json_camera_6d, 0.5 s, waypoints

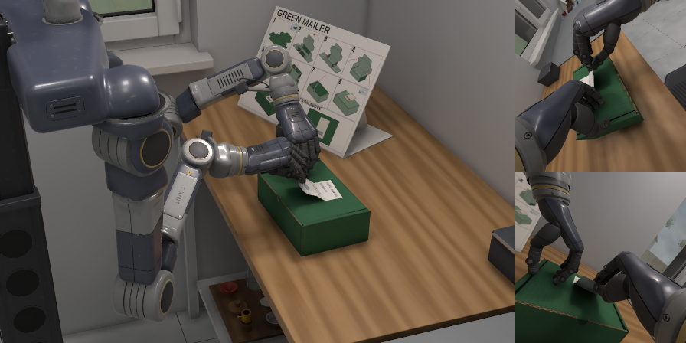R 85 3 1674, 64 53 56, 72 -66 -19, 0, tips 15 41 123, 20 50 125, 4 52 125, -13 47 121, -27 49 109. L 73 -13 1784, -4 87 49, -45 -45 77, 30, tips 16 -26 124, 21 -72 126, 4 -70 125, -13 -72 122, -27 -74 109. Base. Camera 1769, 0 -87 -50
{"right": {"position": [0.085, 0.003, 1.674], "rotation": [-0.272, -0.529, 0.804, 0.723, -0.664, -0.192], "gripper": 0.000, "thumb": [0.015, 0.041, 0.123], "index": [0.020, 0.050, 0.125], "middle": [0.004, 0.052, 0.125], "ring": [-0.013, 0.047, 0.121], "little": [-0.027, 0.049, 0.109]}, "left": {"position": [0.073, -0.013, 1.784], "rotation": [-0.893, 0.186, -0.409, -0.448, -0.450, 0.773], "gripper": 0.030, "thumb": [0.016, -0.026, 0.124], "index": [0.021, -0.072, 0.126], "middle": [0.004, -0.070, 0.125], "ring": [-0.013, -0.072, 0.122], "little": [-0.027, -0.074, 0.109]}, "base": [0.000, 0.000, 0.000]}

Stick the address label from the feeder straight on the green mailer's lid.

{"right": {"position": [0.088, -0.004, 1.671], "rotation": [-0.273, -0.526, 0.805, 0.732, -0.657, -0.181], "gripper": 0.000, "thumb": [0.018, 0.065, 0.111], "index": [0.019, 0.032, 0.116], "middle": [0.005, 0.044, 0.121], "ring": [-0.012, 0.047, 0.121], "little": [-0.027, 0.049, 0.109]}, "left": {"position": [0.072, -0.005, 1.788], "rotation": [-0.893, 0.179, -0.412, -0.447, -0.447, 0.775], "gripper": 0.040, "thumb": [0.014, -0.016, 0.126], "index": [0.021, -0.071, 0.126], "middle": [0.004, -0.071, 0.125], "ring": [-0.013, -0.071, 0.122], "little": [-0.027, -0.074, 0.109]}, "base": [0.000, 0.000, 0.000]}
